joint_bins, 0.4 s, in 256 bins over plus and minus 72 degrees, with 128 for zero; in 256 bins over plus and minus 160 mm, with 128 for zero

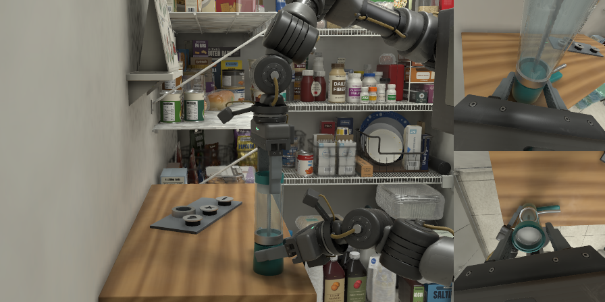R joints 112 -11 -125 80 -55 28 -7, 536 29 177, 0 0 -100, 16 -99 0, 65. L joints 3 9 -27 109 -15 -37 -165, 533 33 41, 75 -54 -37, -58 -81 0, 58. Torso joints 790. Camera 670 1042 415, -5 -98 -17, -100 5 0

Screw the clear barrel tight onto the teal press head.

127 128 129 128 126 127 73 151 128 128 128 128 128 128 128 111 128
